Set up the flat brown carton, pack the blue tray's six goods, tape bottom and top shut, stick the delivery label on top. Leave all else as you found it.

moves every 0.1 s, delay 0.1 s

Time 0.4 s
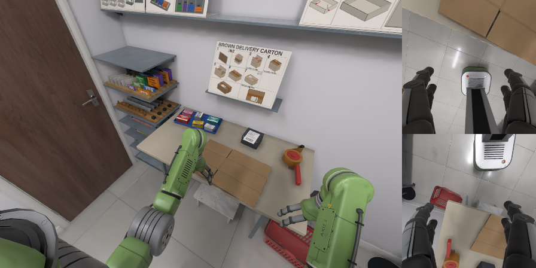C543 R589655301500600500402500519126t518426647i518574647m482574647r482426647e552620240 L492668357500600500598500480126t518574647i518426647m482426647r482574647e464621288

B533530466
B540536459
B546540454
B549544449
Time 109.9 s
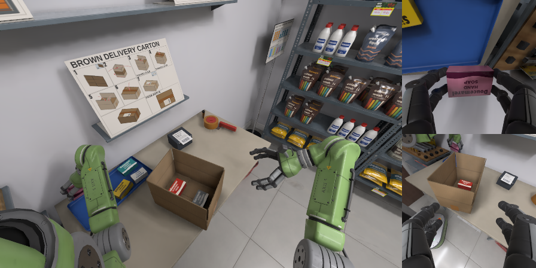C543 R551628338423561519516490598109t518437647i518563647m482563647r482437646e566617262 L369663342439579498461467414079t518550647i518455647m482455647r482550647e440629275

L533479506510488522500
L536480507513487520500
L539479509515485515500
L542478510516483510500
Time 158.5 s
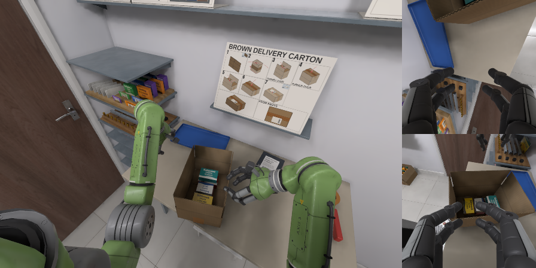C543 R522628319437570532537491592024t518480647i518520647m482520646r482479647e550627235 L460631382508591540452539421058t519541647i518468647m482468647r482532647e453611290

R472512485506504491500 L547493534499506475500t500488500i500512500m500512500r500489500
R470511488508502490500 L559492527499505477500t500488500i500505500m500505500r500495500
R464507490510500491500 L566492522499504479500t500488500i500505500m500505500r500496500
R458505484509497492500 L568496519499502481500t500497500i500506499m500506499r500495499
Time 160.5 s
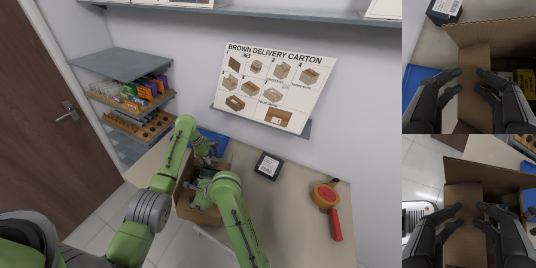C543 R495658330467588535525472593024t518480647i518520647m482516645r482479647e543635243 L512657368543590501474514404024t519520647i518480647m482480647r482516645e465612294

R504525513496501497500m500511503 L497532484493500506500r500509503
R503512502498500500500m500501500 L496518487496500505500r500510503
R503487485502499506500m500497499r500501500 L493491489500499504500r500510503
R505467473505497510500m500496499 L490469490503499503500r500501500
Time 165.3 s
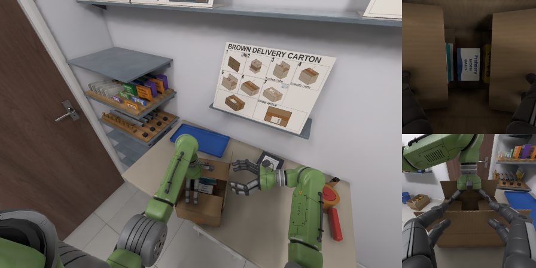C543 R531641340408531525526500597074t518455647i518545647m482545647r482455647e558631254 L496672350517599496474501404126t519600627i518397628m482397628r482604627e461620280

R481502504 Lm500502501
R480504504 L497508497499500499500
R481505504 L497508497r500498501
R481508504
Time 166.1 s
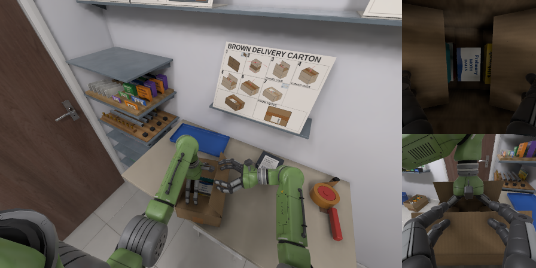C543 R517648345408531525526500597074t518455647i518545647m482544646r482453647e555632256 L496672351517599497473501404126t519600627i518397628m482398628r482603628e461621281

R489524519
R495522524r500502500
R499520526m500505501
R502520526m500506500r500502500
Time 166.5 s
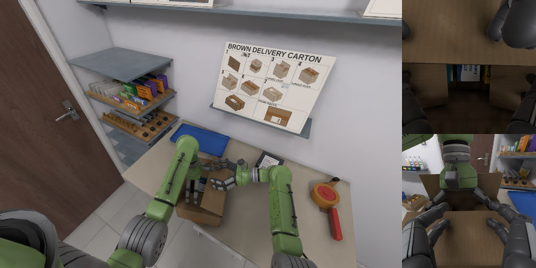C543 R515656354408530524525500597074t518455647i518545647m482542647r482454647e556632264 L496672351516599496474501404126t519600627i518397628m482398629r482603628e462621281

R504522524m500506500r500502500 Lr500497502
R504517517m500506500
R502509508m500506500
L498507498
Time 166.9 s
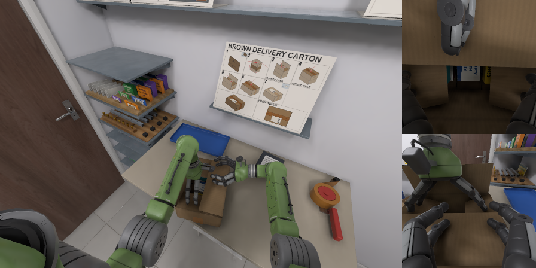C543 R517661361408530524525500597074t518455647i518545647m482544647r482451646e558630272 L497672350516599496474501404126t519600627i518397628m482398629r482603628e462621281

Rr500505500
Rm500506500r500506500 Lt500498501i500502501m500502501r500496502
L498492498502500499500t500493506i500508505m500508505r500491505
Rm500506500r500507500 L498471498505500499500t500488511i500513509m500514509r500486509
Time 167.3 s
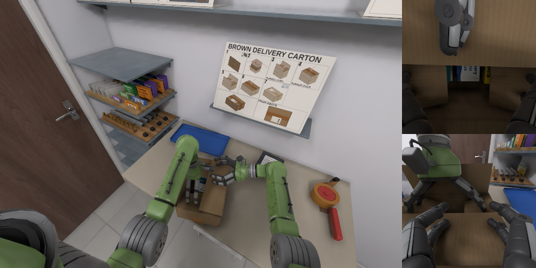C543 R517661361408530525526500597074t518455647i518545647m482544647r482451646e558630272 L496671350516599497474501404126t519598629i518401631m482400630r482599631e462621280

R500506500m500507500 L499456499507501495500t500488510i500513508m500513508r500487508
Rr500508500 L500451500507501490500t500488509i500511508m500512508r500488509
Rr500509500 L499455500505502486500t500487508i500509506m500511507r500489508
R500507500m500508500 L498462501502503483500t500489507i500511507m500512508r500488508
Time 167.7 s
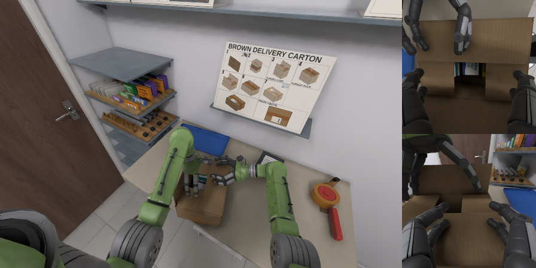C543 R517661361408530525526500597074t518455647i518545647m482544647r482452646e558630272 L497653350527596506473514405126t519582642i518415640m482415640r482585641e459616276

Rr500510501 L497469502500503482500t500491505i500514507m500512507r500485506
Rm500508500 L497472502499503481500t500493502i500513504m500511504r500485503
L496475502499503481500t500493501i500512502m500512502r500488501
Rm500509500r500511500 L493476504498502481500t500495500i500511500m500512500r500490500
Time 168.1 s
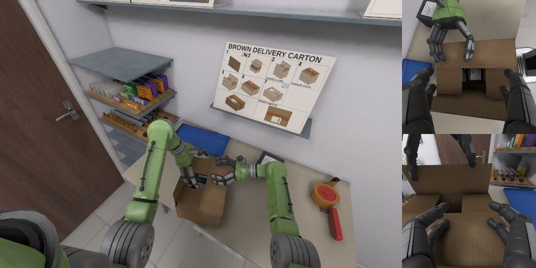C543 R517661361408530524526500597074t518455647i518545647m482544647r482452647e558630272 L496640350552585504474521406124t519571647i518431646m482430647r482567646e455612276

L486480507496501482500t500496500i500512500m500512500r500488500
Rr500511500 L477484512494499482500t500495500i500512500m500511500r500488500
Rm500509500r500511500 L470492516491497483500t500491500i500513500m500512500r500488500
L465498518490496485500t500490500i500513500m500512500r500489500
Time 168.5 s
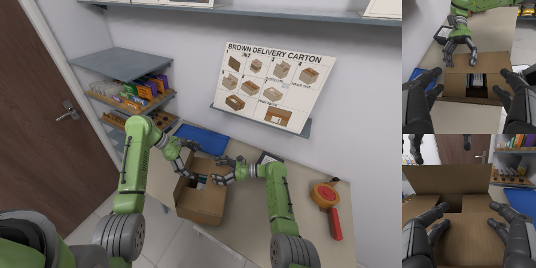C543 R517661362408530525526500597074t518455647i518545647m482545647r482454647e558630272 L488633354572570498480519404102t519563647i518445646m482445647r482553646e449608281

Rm500510500 L467504517490496486500t500491499i500506500m500505500r500494500
L472508515490496485500t500491499i500505500m500505500r500496500
L478513512491496484500t500491500m500504500
L483516510492497483500t500501500i500504500m500503500r500496500
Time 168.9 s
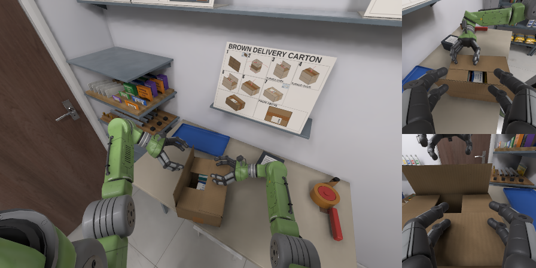C543 R517661361408530525526500597074t518455647i518545647m482545647r482454647e558630272 L477635360585552494488508401081t519551646i518453646m482453647r482546646e442606290

L491517506493497484500t500494500i500515499m500515499r500485499
Rr500510499 L501516503494497485500t500498500i500500501m500501500r500500501
L512513498496497489500t500495500i500497500r500504500
Rm500510499r500510499 L520507494498499495500
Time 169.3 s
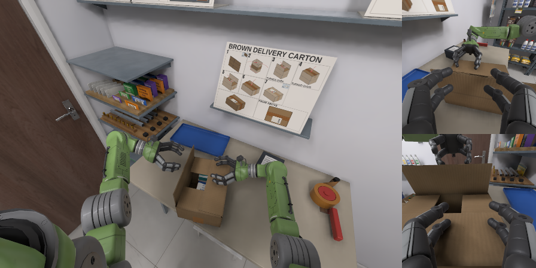C543 R517661361408530525526500597074t518455647i518545647m482545647r482456646e559630272 L476641361595532493492501400074t519547647i518458647m482458647r482542647e439609293

L523504492
L523505493500501500500r500501500
Rr500508500 L522507494500502500500
Rr500507500 L522510494500503500500r500503501
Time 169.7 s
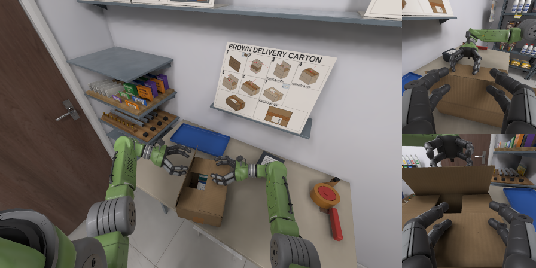C543 R517661361408530525526500597074t518455647i518545647m482547646r482457646e559630272 L485642358595531491491501400075t519546647i518455646m482455647r482543646e443612290

L521515491500504500500
Rm500507500r500506501 L520519486500506500500r500504501
L517523482500507500500r500506501
L514527478500507500500r500508501
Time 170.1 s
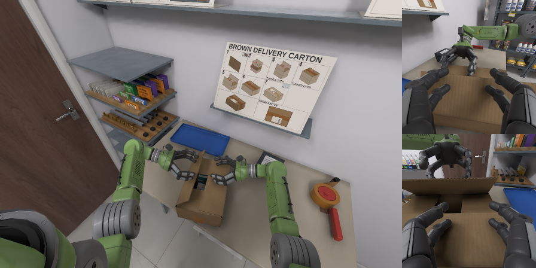C543 R517661361408530525526500597074t518455647i518545647m482547646r482456647e559630272 L492648353594531484483501402075t519546647i518455646m482455647r482540646e446614289

Rm500506500r500506500 L508529475500507500500r500509501
Rr500506500 L504528473500507500500r500510500
L504521473500505499500r500510500
Rm500505500 L507511473499502498500
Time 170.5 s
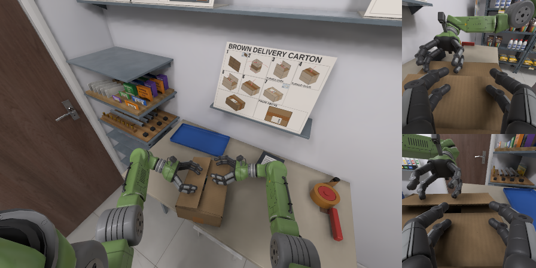C543 R517661361408530524526500597074t518455647i518545647m482547646r482456647e558630272 L494658343592530476474500403075t519546647i518455646m482455647r482545647e447618285

Rr500505500 L510504475499501497500r500508500
L513502477499500496500
Rm500504501 L517502481499500496500r500504500
L519502486499500495500r500502500
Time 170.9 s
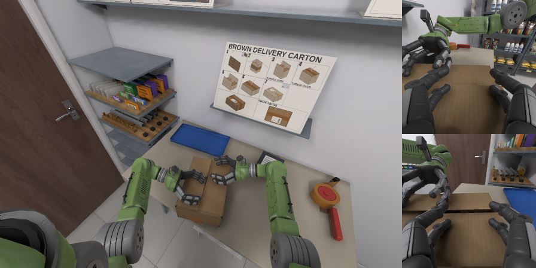C543 R517661362408530525526500597074t518455647i518545647m482547647r482456647e558630272 L499659334593525475474500403075t519546647i518455646m482455647r482551647e449619277

L515507492r500499500
Rr500504500 L507513497
Rm500503500 L502512499r500497500
Lr500497500
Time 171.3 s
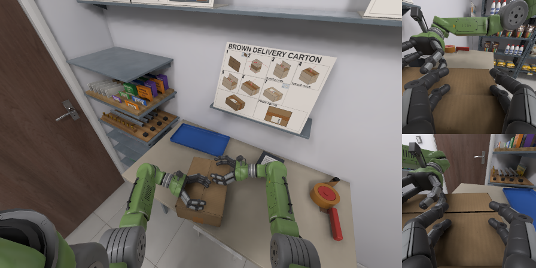C543 R517661362408530525526500596074t518455647i518545647m482547647r482456647e558630272 L503661332594522475474500403075t519546647i518455646m482455647r482551646e450621276

Rr500503500 L500506499500501500500r500495500
Rm500502500 Lr500494500
Lr500493500
R501507499t500501500i500499500m500502499r500504500 Lr500492500
R513497496501499496500t500506500i500494500m500495500r500508500 Lr500491500
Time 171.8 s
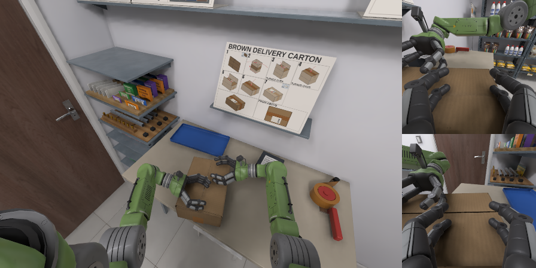C543 R517661362408530525526500596074t518455647i518545647m482547647r482456647e558630272 L503661332594522475474500403075t519546647i518455646m482454646r482551646e450621276

R531483493504498492500t500512500i500488500m500489500r500512500 Lr500490500
R547476491509496487500t500512500i500488500m500488500r500511500
R555482490512493483500t500506500i500490500m500488500r500505500 Lr500488500
R557495489513491480500t500505500m500495500r500504500 Lr500487500
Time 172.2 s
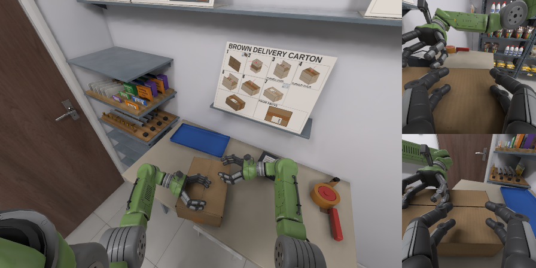C543 R531655358412540525522489597052t518467647i518535647m482538647r482467647e563628270 L503661332594521475474500403075t519546647i518455646m482455646r482551646e450621276

R557506489513491479500m500495500 Lr500486500
R558513488513490479500t500503499i500496499m500497499r500504499 Lr500486500
R558516487512489479500t500501500i500499500m500497500r500501500 Lr500485500
R559517486512488478500m500498500 Lm500499501r500484500
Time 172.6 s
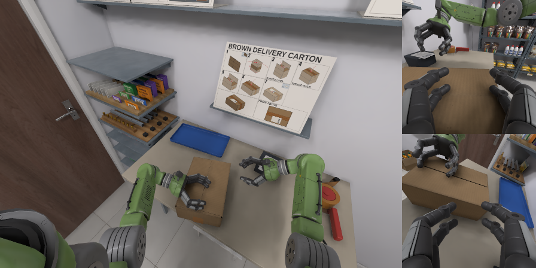C543 R554658353423559524503467594043t518470646i518529647m482532646r482471646e569626270 L503661332594521475474500403075t519546647i518455646m482455646r482549646e450621276

R559517485511488478500
R559515483510487478500 Lr500484500
R559514481508487478500
R560511480507486477500
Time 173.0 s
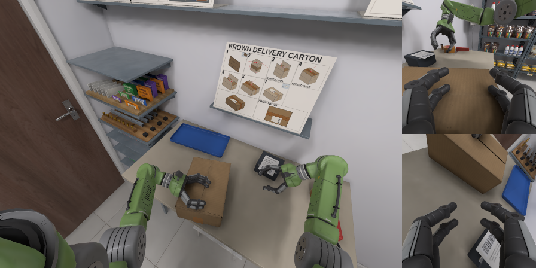C543 R578665346440577522475456586044t518470647i518530647m482530647r482470647e575626269 L503661332594522475474500403075t519546647i518455646m482455647r482546647e450621276

R560509480505485478500 Lm500499500
R560507478504483478500
R561505477503483479500
R561503475502482480500
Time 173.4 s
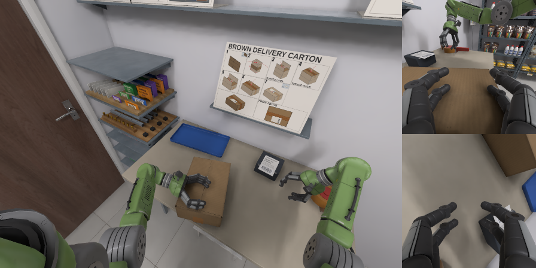C543 R603669337460590518445461574044t518470647i518530647m482530647r482470647e580625268 L503661332594522475474500403075t519546647i518455646m482455647r482545647e450621276

R562501473500482480500
R561498472498481481500
R561498471496481481500
R555503473495481482500
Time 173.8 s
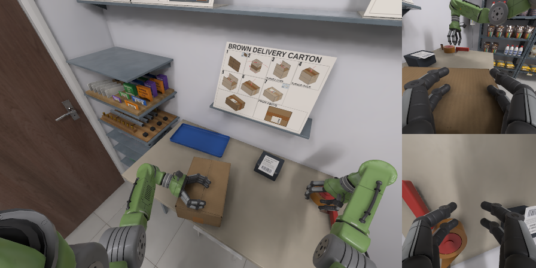C543 R629670326481598510420479556044t518470647i518530647m482530647r482470647e587625268 L503661332594522475474500403075t519546647i518455646m482455647r482545647e450621276

R546510476493480483500 Lm500499500r500487499
R530510484494485488500
hold
R503500498
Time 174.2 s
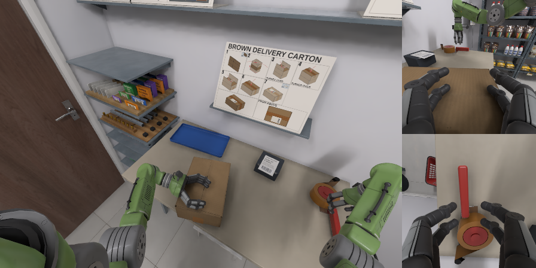C543 R645673317499600500407499536044t518470647i518530647m482530647r482470647e590627268 L502661332594522475474500403075t519546647i518455646m482455647r482545647e449621276

hold
Lr500488499
hold
Lr500489499
R500501502 Lr500489500
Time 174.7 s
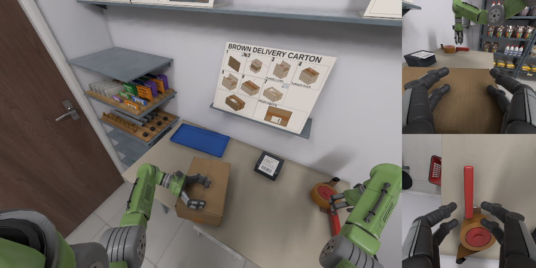C543 R646673317500600500407500536044t518470647i518530647m482530647r482470647e590627267 L503661332594522475474500403075t519546647i518455646m482455647r482544646e450621276

Lr500490500
R500501502
Lm500498500
Lr500490500
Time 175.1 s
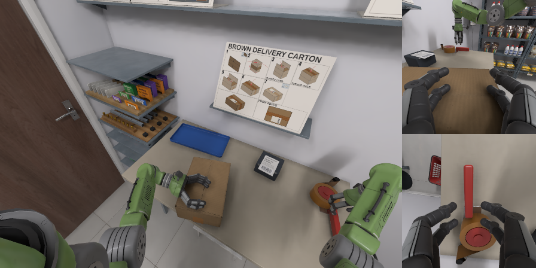C543 R646673318500600500407500536044t518470647i518530647m482530647r482470647e590627268 L503661332594522475474500403075t519546647i518455646m482455647r482544647e450621276

R500503500t500503500i500497500m500497500r500503500
R499520500500501499500t500506500i500494500m500495500r500505500 Lr500491500
R499536500m500495500r500505500
R499537500500501499500t500506500i500494500m500495500r500505500
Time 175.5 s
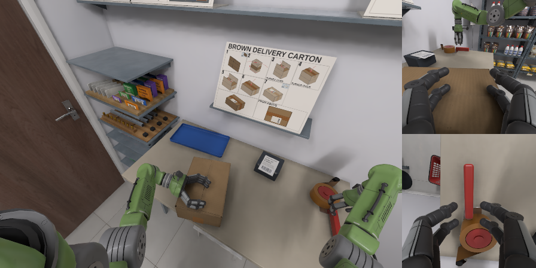C543 R646679318500600500407500537036t518474647i518526647m482527647r482473647e589629267 L503661332594522475474500403075t519546647i518455646m482455646r482544647e450621276

R500525500t500506500i500494500m500495500r500505500
R499512500t500506500i500494500m500495500r500505500 Lr500492500
R499504500t500506500i500494500m500495500r500505500
Rt500506500i500494500m500495500r500505500
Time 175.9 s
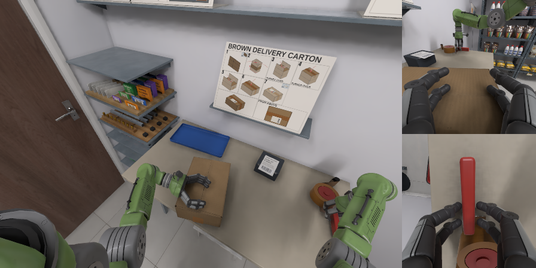C543 R646687318501600500407501538022t518481647i518520647m482521647r482479647e588630266 L503661332594522475474500403075t519546647i518455646m482455646r482544647e450621276

Rt500500499i500494500m500495500r500505500
Rt500499499i500499499m500495500r500505500 Lr500493500
Rt500503499i500497499m500499500r500501500
Rt500514496i500484494m500487495r500514495
Rt500523491i500470486m500474487r500528486
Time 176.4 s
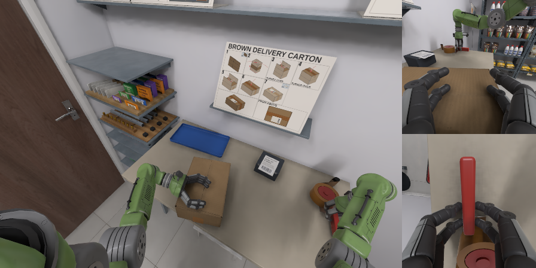C543 R646687318501600500407501538019t518483647i518518647m482517647r482482647e588631266 L503661332594522475474500403075t519546647i518455646m482455646r482544647e450621276

Rt500528486i500462478m500465480r500536479 Lr500494500
Rt500526486
R499497500 Lm500497501
R499492501r500534481
R498480502501500500500t500525487e501499501
